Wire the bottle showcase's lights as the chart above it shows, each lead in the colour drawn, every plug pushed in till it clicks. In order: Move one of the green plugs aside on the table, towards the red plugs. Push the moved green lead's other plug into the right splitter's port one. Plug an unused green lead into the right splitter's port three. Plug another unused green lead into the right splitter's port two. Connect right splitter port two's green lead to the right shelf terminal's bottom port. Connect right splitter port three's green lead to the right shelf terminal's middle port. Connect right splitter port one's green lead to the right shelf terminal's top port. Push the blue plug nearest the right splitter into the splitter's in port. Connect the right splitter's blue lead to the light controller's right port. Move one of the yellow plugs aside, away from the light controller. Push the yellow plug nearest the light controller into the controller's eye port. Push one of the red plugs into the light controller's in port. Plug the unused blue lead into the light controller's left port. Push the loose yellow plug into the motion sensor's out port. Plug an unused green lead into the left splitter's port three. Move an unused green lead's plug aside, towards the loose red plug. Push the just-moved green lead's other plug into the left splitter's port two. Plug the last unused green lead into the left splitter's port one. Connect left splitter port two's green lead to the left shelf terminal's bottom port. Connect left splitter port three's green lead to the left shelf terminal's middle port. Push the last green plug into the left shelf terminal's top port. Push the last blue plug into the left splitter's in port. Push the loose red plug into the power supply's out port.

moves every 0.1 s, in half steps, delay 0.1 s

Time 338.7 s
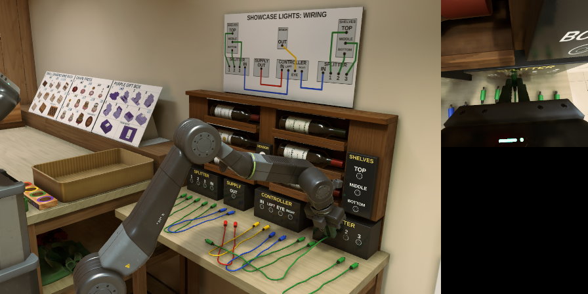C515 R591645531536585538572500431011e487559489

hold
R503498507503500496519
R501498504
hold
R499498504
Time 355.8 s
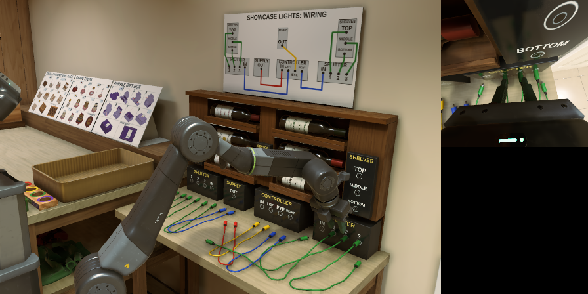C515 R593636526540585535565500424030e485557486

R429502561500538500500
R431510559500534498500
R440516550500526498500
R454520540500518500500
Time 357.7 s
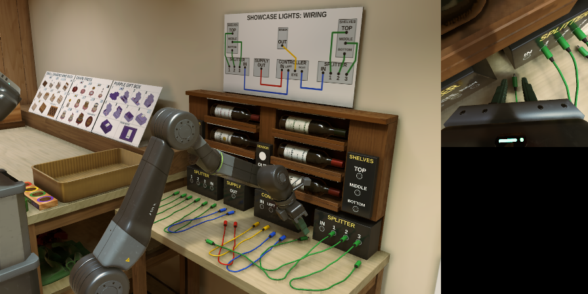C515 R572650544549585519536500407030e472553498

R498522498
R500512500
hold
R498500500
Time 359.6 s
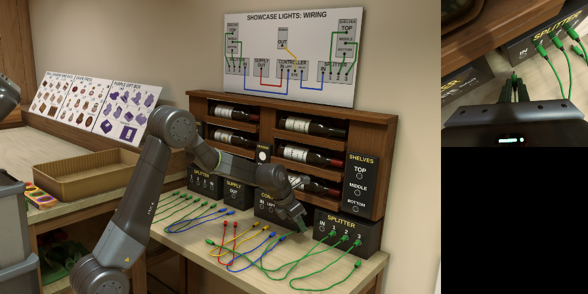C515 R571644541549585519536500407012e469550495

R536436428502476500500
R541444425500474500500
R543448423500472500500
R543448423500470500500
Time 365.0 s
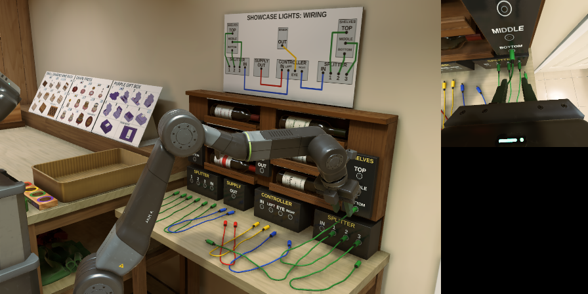C515 R590615506537584539572500431030e476550476

R546582488500490502500
R558576502500490500500
R553562508500492500500
R544548506500494500500
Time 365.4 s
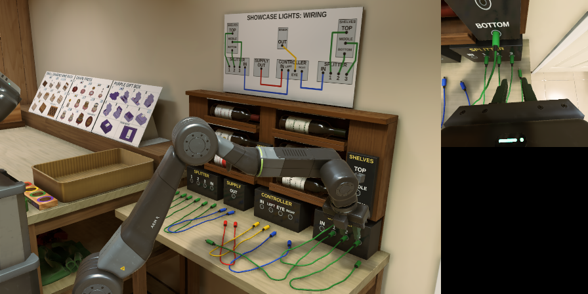C515 R598631502533585541577500436030e488556475

R528532504500496498500
R518522503500498498500
R508510501
R504502501
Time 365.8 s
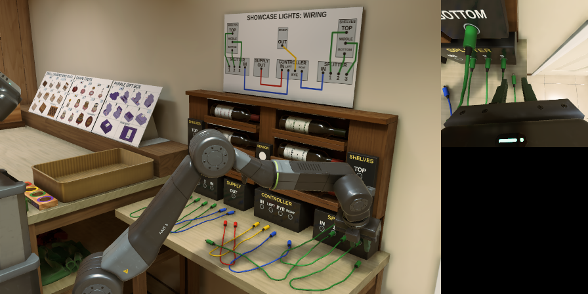C515 R605640503532585542579500439030e496563476

hold
R498498500500498500500
hold
hold
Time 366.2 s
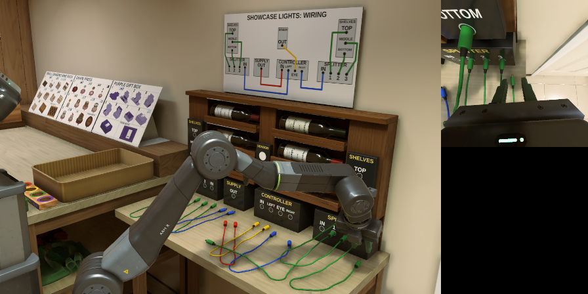C515 R606641503532585542579500439030e497564476

hold
hold
R498498502
hold
R498498502
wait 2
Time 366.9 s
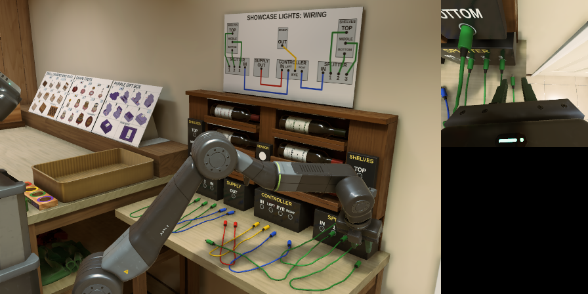C515 R606641503532585542580500440030e497564476

R502504502500502500493
R505514505
R505524505
R502530502
R498534500
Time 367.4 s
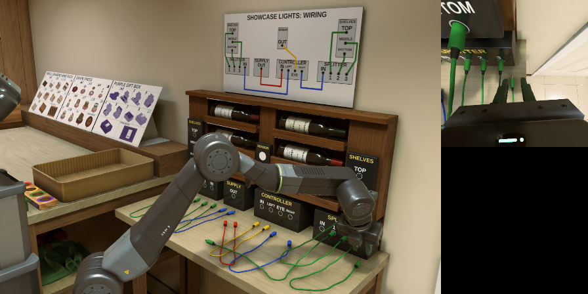C515 R607644504532585542579500439023e499565477

R496534501
R489526505
R484522510
R487518508
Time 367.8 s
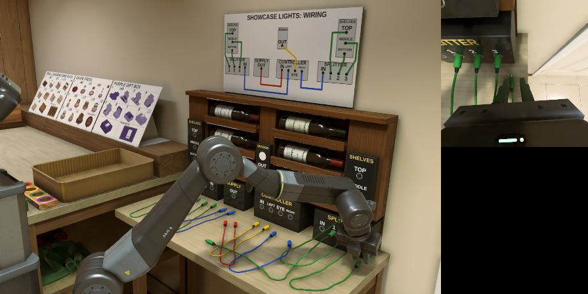C515 R606651505532585542579501439023e500567478

R493516503
R498512500
R498508500
hold
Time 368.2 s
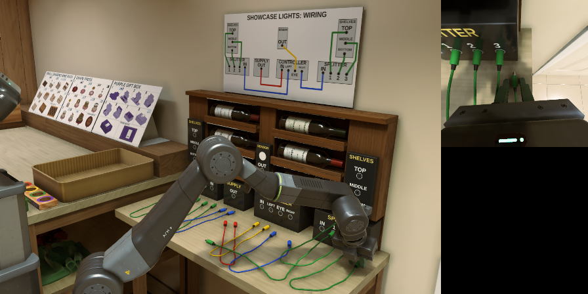C515 R605655506532585542579500439023e500567478

hold
hold
R498498500500500500477
hold
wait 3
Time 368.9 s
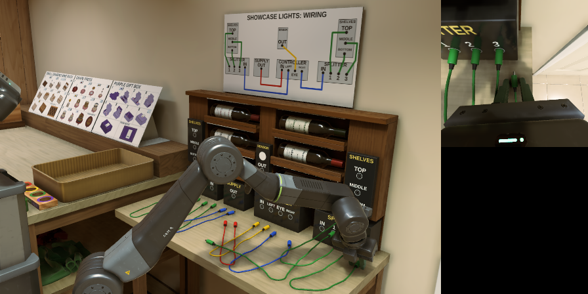C515 R605656506532585542579501439015e501567478

hold
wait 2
R492480497498500498500
R487462490
R482440485
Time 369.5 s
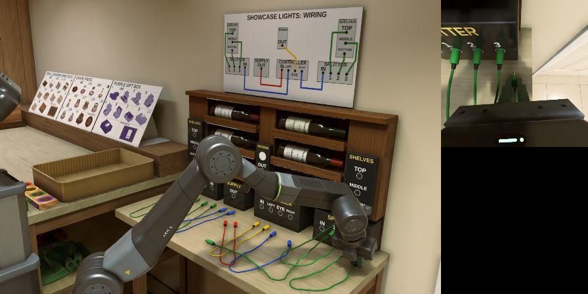C515 R604653505533585542579499439011e500567478

R476430481
R471414478500502500500
R463410477
R456408480500504500500
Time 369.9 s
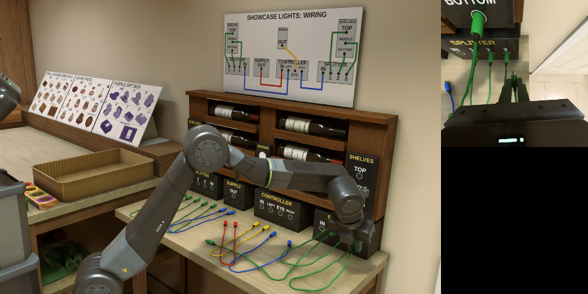C515 R599638501533585541579499438011e492560475

R452410483500504500500
R449410487500506500500
R453410491500506502500
R464412509500508500500
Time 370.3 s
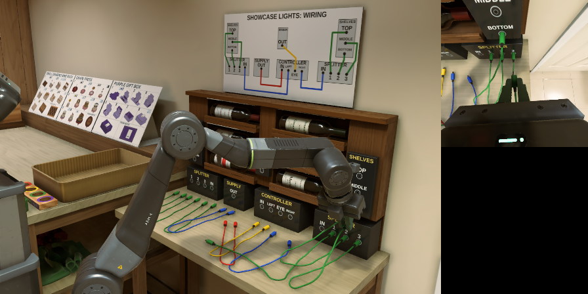C515 R589618497535585540576499435011e479551472

R484420530500508500500
R515448555500506500500
R543478571
R551498568500502500500
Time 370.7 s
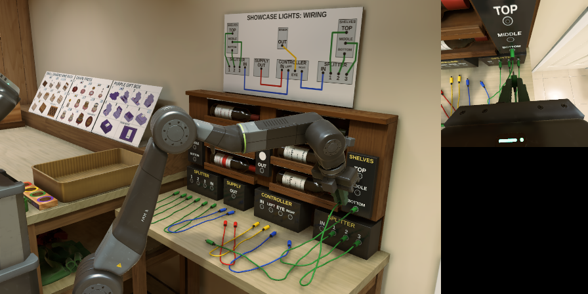C515 R589605505537585538573499432011e473548474

R545502553
R529500534
R519500521
R508498513
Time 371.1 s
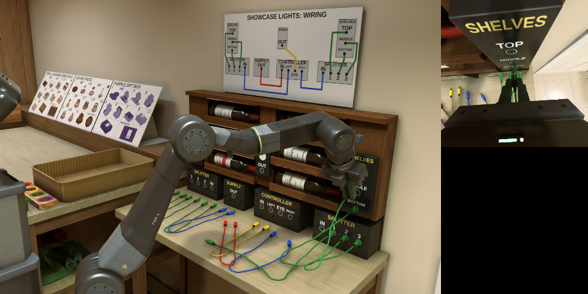C515 R598605515537585538572500431011e483554480

R503498507
R500498502
hold
hold
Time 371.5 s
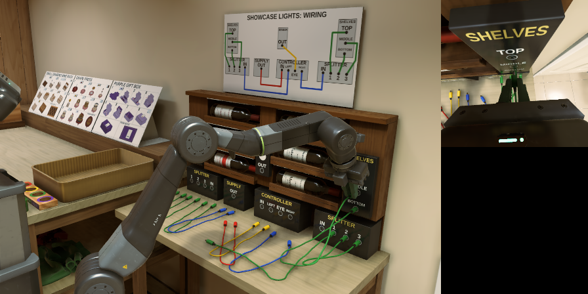C515 R599605517537585538572499431011e485556481

hold
hold
hold
hold
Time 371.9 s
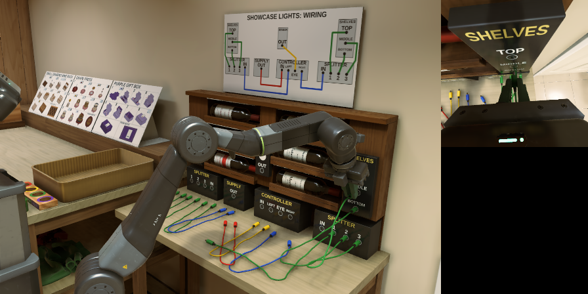C515 R599605517537585538572499431011e485556481

hold
hold
hold
hold
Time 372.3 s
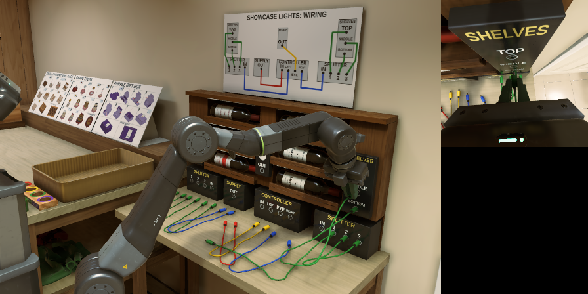C515 R599605517537585538572499431011e485556481

hold
hold
hold
hold
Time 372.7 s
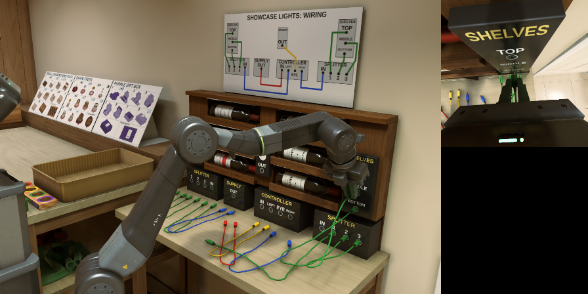C515 R599605517537585538572499431011e485556481

R502498502
R505498505
R505498507
R505496509
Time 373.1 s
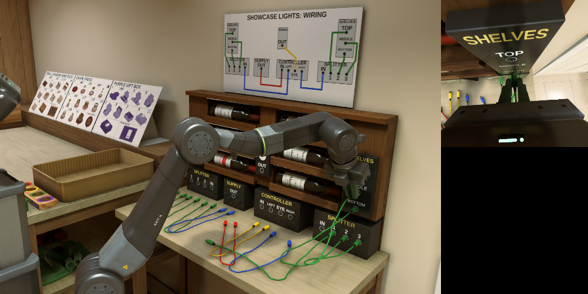C515 R600606517537585538572500431011e486556482

R505496507
R503498507
R503498507
R505498509
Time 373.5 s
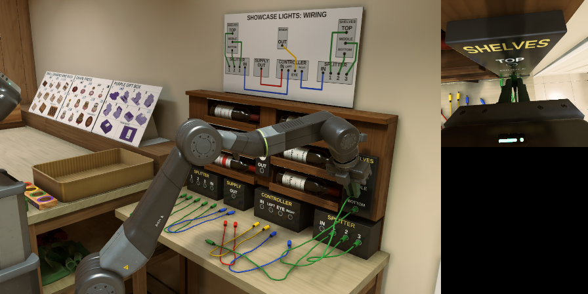C515 R601605519537585538572500431011e487558483

R507498509
R507498511
R509498511
R509498511
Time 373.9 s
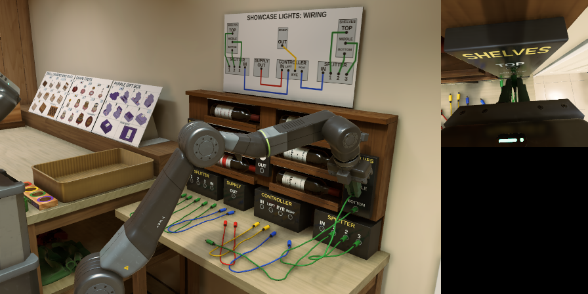C515 R602605520536586537572500431011e489559484

R507498509
hold
hold
R501498504503500496519
R499498504
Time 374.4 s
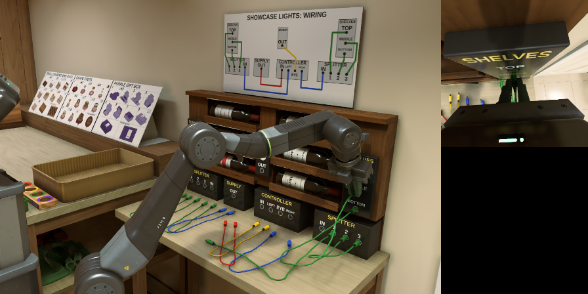C515 R603605520536586537572500431011e490560484

hold
hold
hold
hold
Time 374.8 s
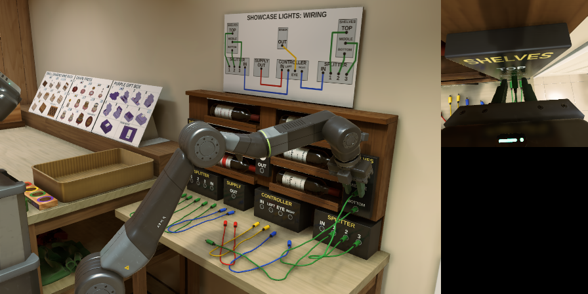C515 R603605521537585538573499431030e490559484

R496496497
hold
hold
R487486490
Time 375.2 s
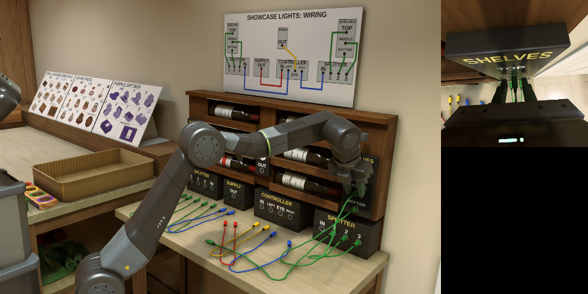C515 R603605521537585538573499431030e489559484

R473474476
R456470455
R440480441
R424494435500496502500
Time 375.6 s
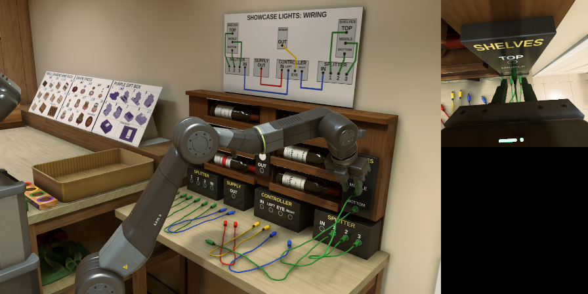C515 R598602516537585538573499431030e484555481

R412510439500490502500
R400524466500476500500
R389534496500462500500
R390540523500452502500
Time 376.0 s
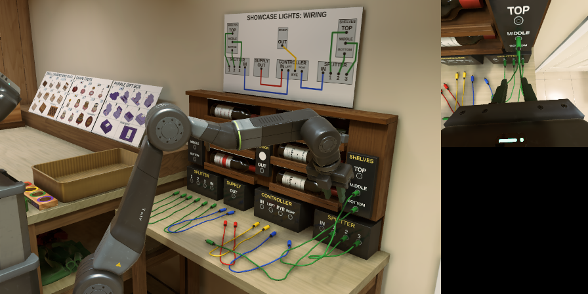C515 R580604504534584542578500438030e468545473

R392544537500446502500
R393546543498444500500
R391544545498444500500
R393544543500444502500
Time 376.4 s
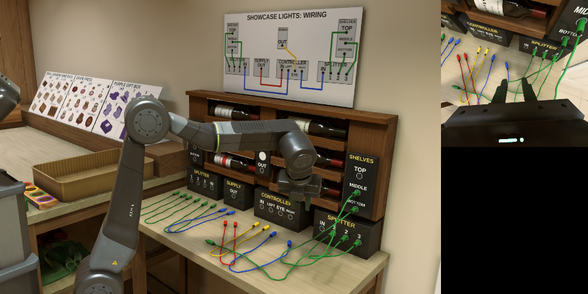C515 R557613511516585551596499471030e457542471

R393544543500444502500
R393544541500444502500
R393544541500444502500
R395546542500444502500
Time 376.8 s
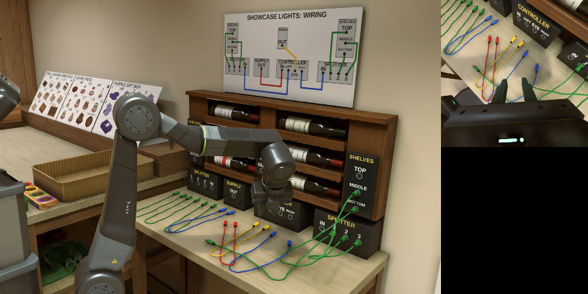C515 R537622519497585553600499507030e452540472

R395544542500446500500
R395544540500446500500
R400542538500448500500
R415536532500454502500
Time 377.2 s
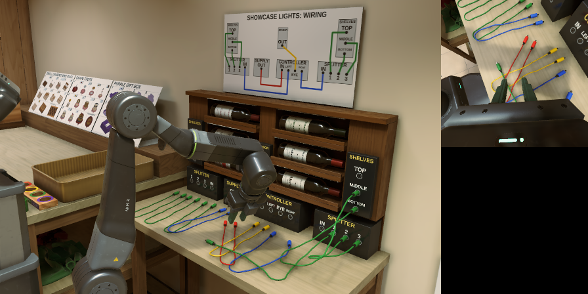C515 R512633529474585546586499550030e449540475

R430528526500464502500
R451520517500474500500
R468514512500482500500
R481508505
